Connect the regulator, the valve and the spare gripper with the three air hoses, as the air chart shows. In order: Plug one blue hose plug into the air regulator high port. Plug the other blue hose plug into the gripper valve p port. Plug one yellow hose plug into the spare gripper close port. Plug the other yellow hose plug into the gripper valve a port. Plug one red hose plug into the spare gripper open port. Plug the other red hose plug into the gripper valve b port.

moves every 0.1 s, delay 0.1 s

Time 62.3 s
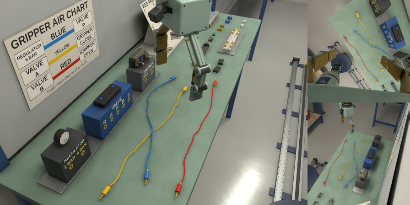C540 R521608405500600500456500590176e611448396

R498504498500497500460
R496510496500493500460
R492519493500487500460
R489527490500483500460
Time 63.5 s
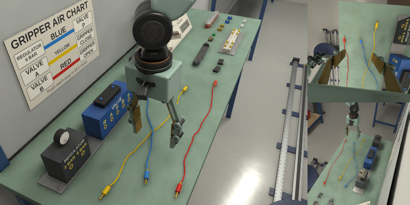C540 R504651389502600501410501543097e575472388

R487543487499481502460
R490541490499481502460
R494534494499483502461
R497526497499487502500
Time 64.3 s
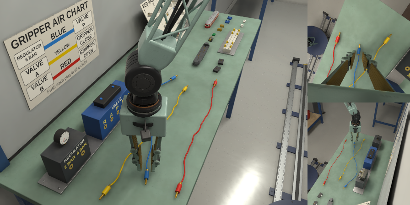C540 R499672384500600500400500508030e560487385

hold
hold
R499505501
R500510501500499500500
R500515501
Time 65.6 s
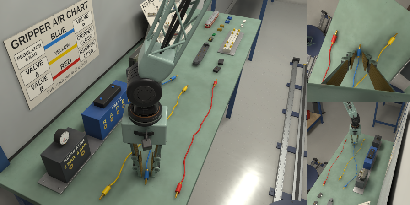C540 R499681384500600500400500507030e556493385

R500500500500500500490
R500500500500500500471
hold
hold
hold
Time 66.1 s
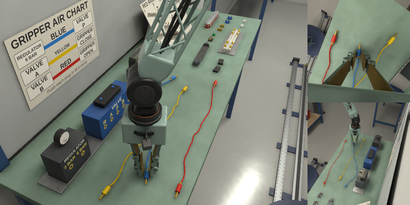C540 R499681384500600500400500507014e556493385

hold
hold
hold
R500494500
R500486500500501500500
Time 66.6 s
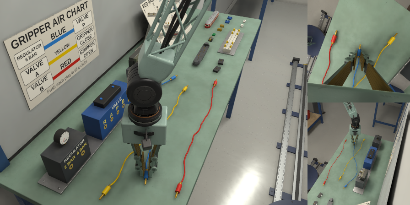C540 R499680384500600500400500507013e556492385

R499476500500506500500
R496471500500511500500
R493473501500515499500
R490481501500518499500
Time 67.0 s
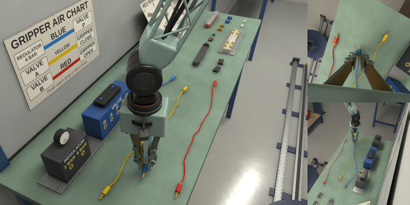C540 R498669384499600500402499522013e562485386

R488492501499519499500
R487498501500519500500
R486500501500519500500
R485500500500519501500
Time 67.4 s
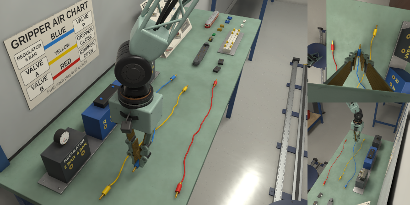C540 R492667385501600500413501549013e561487386

R486500501500519501500
R486500501500519501500
R486500501500519501500
R486500501500519501500
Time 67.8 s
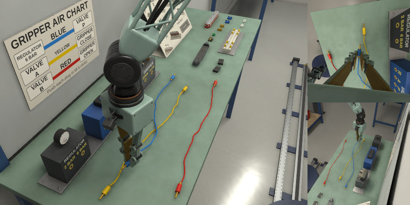C540 R486667385500600500430500571013e559489386

R486501501500519500500
R486500501500519500500
R485500500500519501500
R486500500500519501500
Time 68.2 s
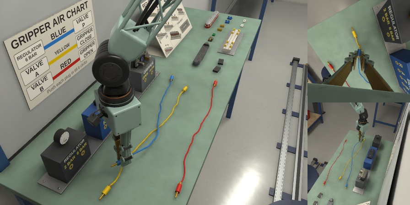C540 R480667386500600500453500588013e556492387

R486500501500518501500
R486500501500518501500
R486500501500519501500
R485500501500519501500
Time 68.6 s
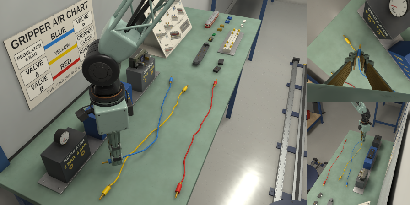C540 R474667386500600500480500598013e554495387

R485500501500519500500
R486501501500519500500
R487502501500519501500
R488502501500519501500
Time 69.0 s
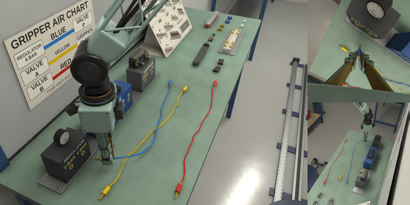C540 R468667387500600500508500600013e551499387

R488503502500519501500
R487504503500519501500
R487504504500516500500
R488502504500513501500
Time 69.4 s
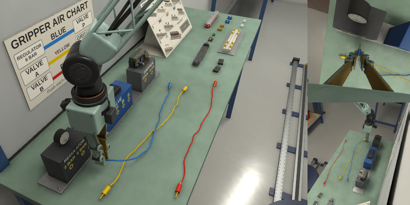C540 R463669388500600500535500594013e548503388

R491501503500508501500
R495500502500504501500
R498500501
hold
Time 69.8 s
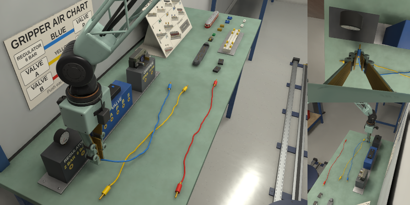C540 R460669389500600500542500591013e547504388

hold
R499500501500502499500
R497500502
R495501503500501498500
